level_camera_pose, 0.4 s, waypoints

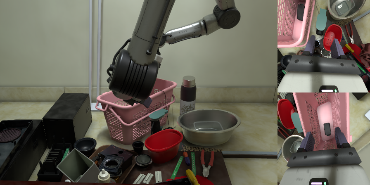R 18 492 1226, -38 86 -35, -70 -1 72, 62. L 2 508 982, 44 74 50, 74 0 -67, 47. Base. Camera 788, -1 43 90, 100 3 0
R505623556462586465430499572062 L500627496544574550574500433047 B500500500

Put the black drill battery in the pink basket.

R504622556462585464430499572062 L500627495544575550574500433047 B499500500
